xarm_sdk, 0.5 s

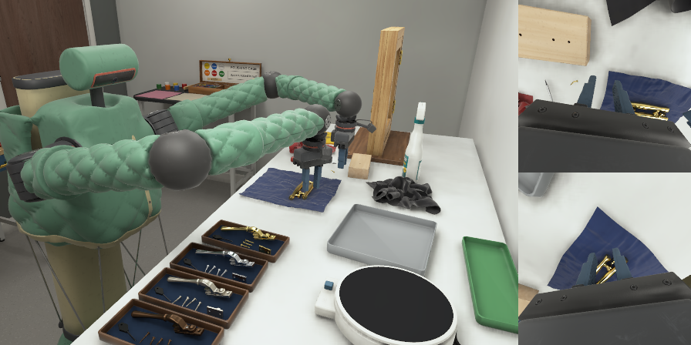R 699 205 63, -1 0 -100, -57 -82 0, 29. L 736 425 67, 0 0 -100, 5 -100 0, 31. Base. Camera 1042 -834 558, -41 82 -39, 89 45 0
right.set_servo_cartesian([699.2, 205.0, 62.6, 180.0, 0.4, -35.1])
right.set_gripper_position(226)
left.set_servo_cartesian([735.6, 425.2, 66.6, 180.0, 0.3, 2.8])
left.set_gripper_position(241)
base.move(0.0, 0.0, 0.0)

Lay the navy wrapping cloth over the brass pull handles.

right.set_servo_cartesian([722.4, 193.4, 58.6, 180.1, 0.2, -14.6])
right.set_gripper_position(249)
left.set_servo_cartesian([733.9, 407.7, 60.1, 179.9, 0.3, 2.8])
left.set_gripper_position(264)
